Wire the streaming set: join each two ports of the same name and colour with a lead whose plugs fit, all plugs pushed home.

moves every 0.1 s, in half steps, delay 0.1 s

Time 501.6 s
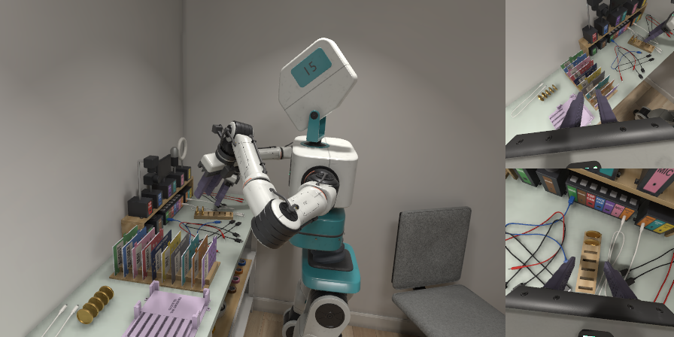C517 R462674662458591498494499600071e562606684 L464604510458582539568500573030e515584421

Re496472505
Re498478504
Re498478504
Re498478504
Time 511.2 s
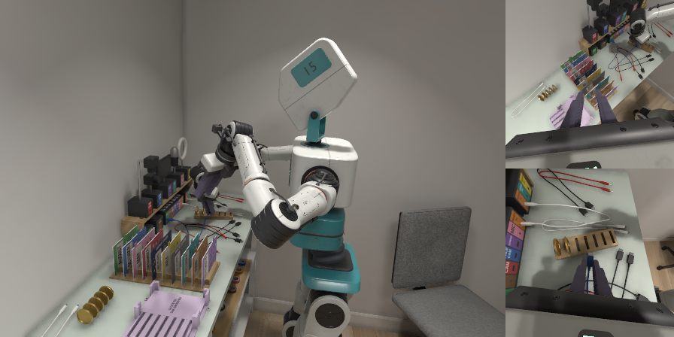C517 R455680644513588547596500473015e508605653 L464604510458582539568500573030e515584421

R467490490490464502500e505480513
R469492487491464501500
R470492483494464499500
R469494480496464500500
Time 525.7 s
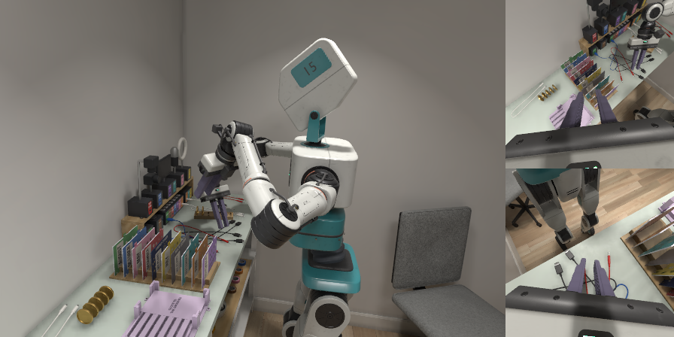C517 R477676595534587465427501432020e515600662 L464604510458582539568500573030e515584421

R520536504491470490500e480520472
R520544504493474491500
R513542506496482494500
R507534503499490497500
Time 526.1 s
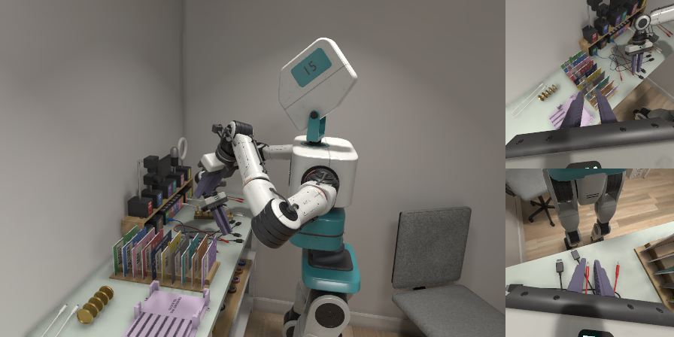C517 R482684596547582468443501418020e511605656 L464604510458582539568500573030e515584421

R502518501500496500500
R500506500
hold
R500500500
hold
R503500499
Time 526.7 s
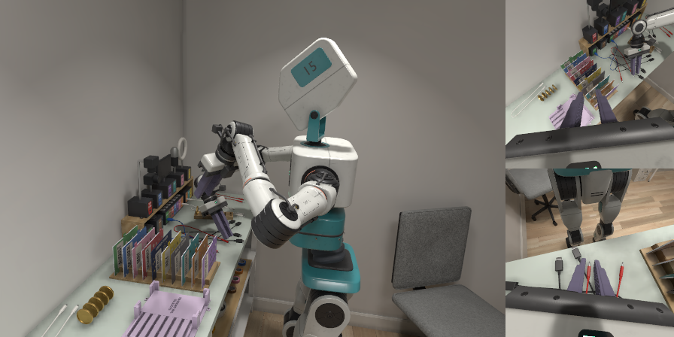C517 R482688596549582469446501416020e510608654 L464604510458582539568500573030e515584421

R506500496500498500500
R512500492499496502500
R515502491499494502500
R512502492
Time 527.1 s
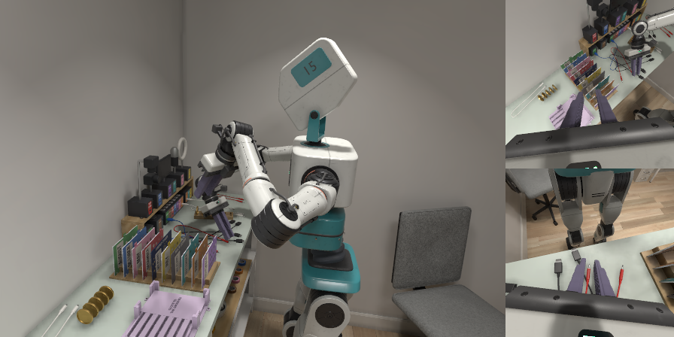C517 R484688595549582470448500415020e510608655 L464604510458582539568500573030e515584421

R509500495500498500500
hold
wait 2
R500502500
R500506500
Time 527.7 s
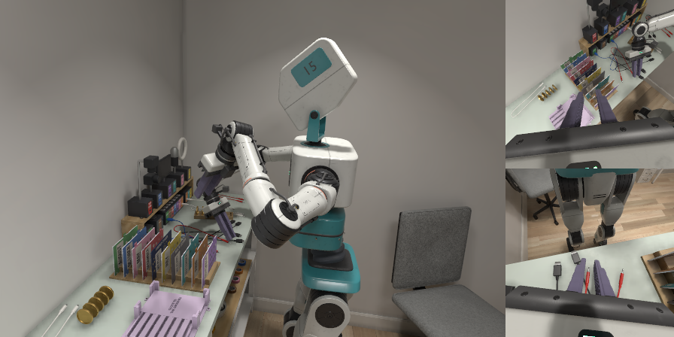C517 R486688594549582471449500414020e511608655 L464604510458582539568500573030e515584421

R500508500
R500508500
R501508498
R501508498498498499500
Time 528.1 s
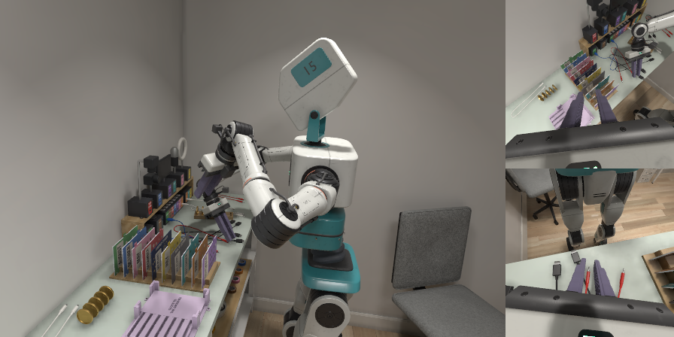C517 R486689594549582471449500414020e511609655 L464604510458582539568500573030e515584421

R500508500
R500506500
R500506500
R500506500
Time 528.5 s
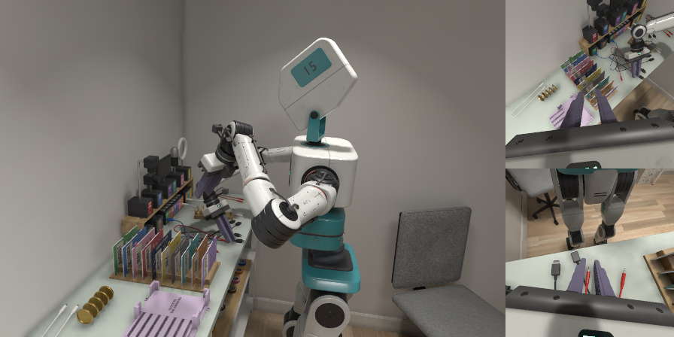C517 R486691594549582470450499414020e510610654 L464604510458582539568500573030e515584421

R500508500
R500508500
R500506500
R500506500
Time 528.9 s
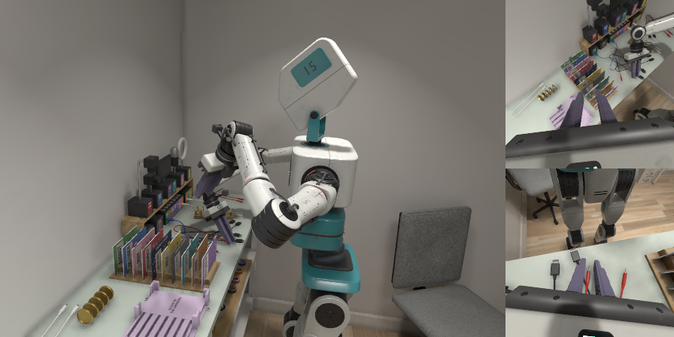C517 R486692594549582470450499414020e510611654 L464604510458582539568500573030e515584421

R500508500
R500508500
R500500500
hold
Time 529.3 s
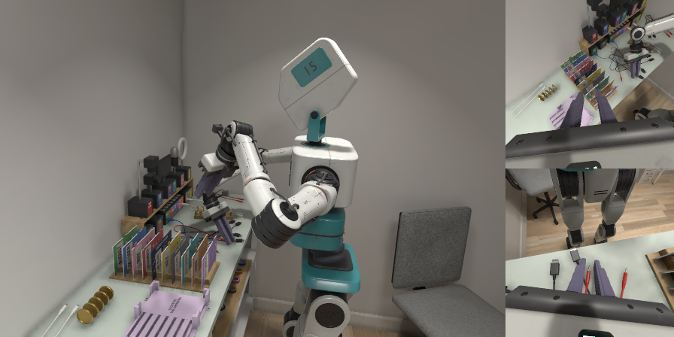C517 R486693594550582471450499414020e510611653 L464604510458582539568500573030e515584421

hold
hold
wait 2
R494500504
R488500508
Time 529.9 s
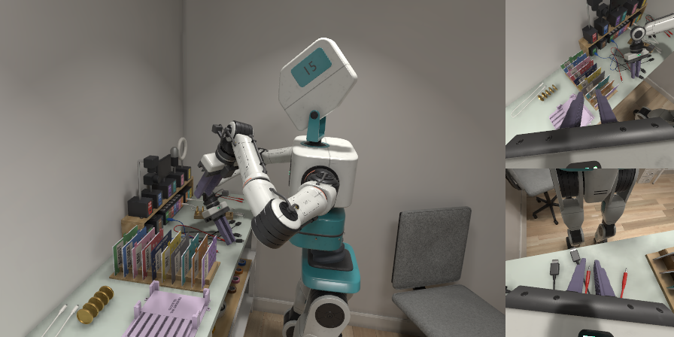C517 R486693594549582470450499414020e510611653 L464604510458582539568500573030e515584421

R480500511
R475500513
R475500513
R480500511
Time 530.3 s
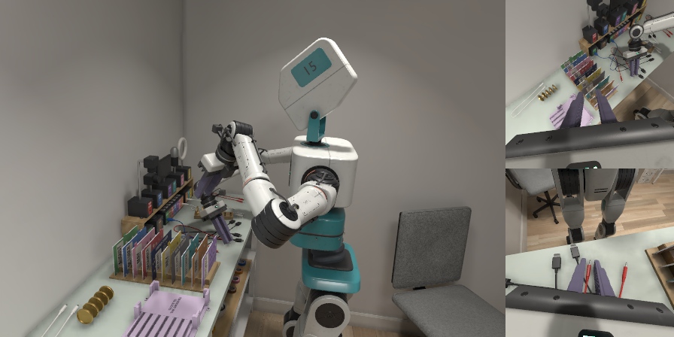C517 R482693596550582470449499414020e509611652 L464604510458582539568500573030e515584421

R489500506
R497500503
hold
hold
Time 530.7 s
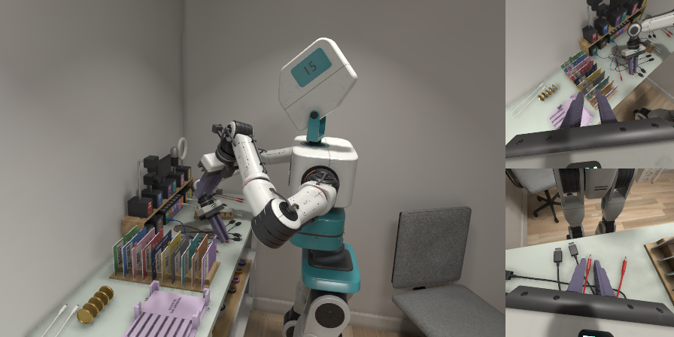C517 R479693598549582470450499414020e508612650 L464604510458582539568500573030e515584421

hold
hold
R497500501500500500480
hold
hold
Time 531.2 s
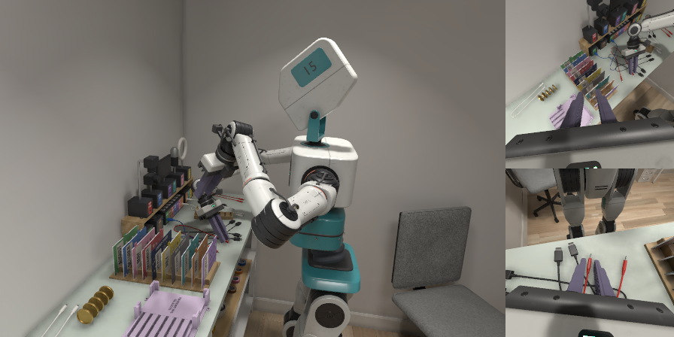C517 R479693598549582470450499414020e508612650 L464604510458582539568500573030e515584421

hold
hold
hold
R500498500
R500490500500502500500
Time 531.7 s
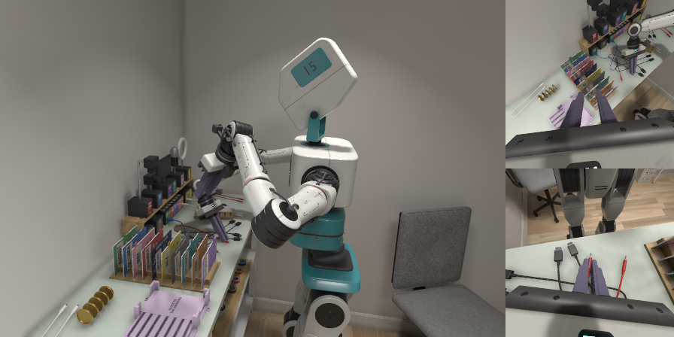C517 R479693598549582470450499414007e508612650 L464604510458582539568500573030e515584421

R500478500502504501500
R498466499503510503500
R494458499504518506500
R489462500507526509500e519468537
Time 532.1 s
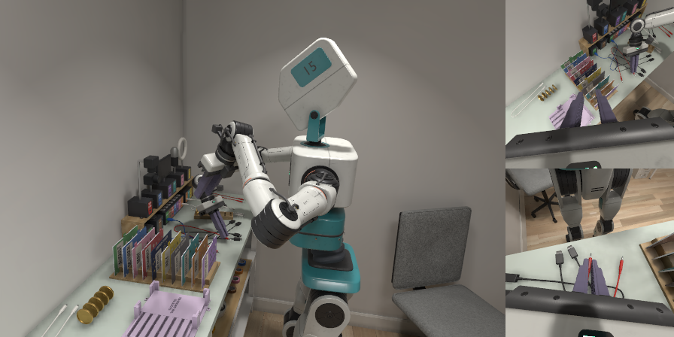C517 R478686598544584469443500418007e510608655 L464604510458582539568500573030e515584421

R487472501509530510500
R484480502509534510500
R481484503509534508500
R479486504511534509500
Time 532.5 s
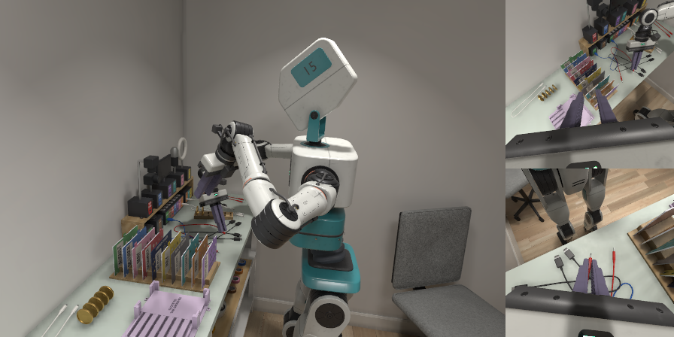C517 R475681598531589466426500432007e514603661 L464604510458582539568500573030e515584421

R474488504511534509500
R473492508512534507500
R473494508511536505500
R473496508511536505500e504484506
